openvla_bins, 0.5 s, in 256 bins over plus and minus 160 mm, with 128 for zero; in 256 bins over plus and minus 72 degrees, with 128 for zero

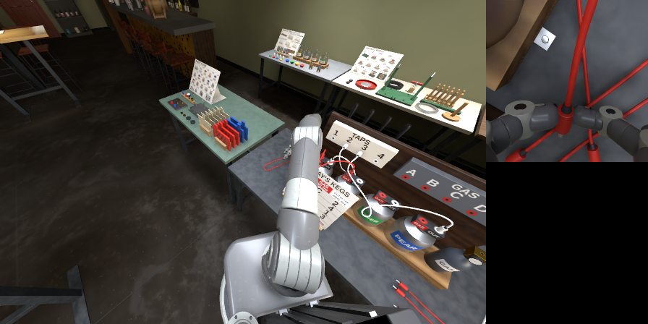R 387 -29 1118, -3 72 70, -96 -22 19, 11, tips 0 -19 157, 30 94 176, 0 15 159, -30 100 174. Base. Camera 1668, 0 -64 -77

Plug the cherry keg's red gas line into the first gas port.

128 125 124 128 128 128 0 128 128 128 128 128 128 128 128 128 128 125 129 128 128 128
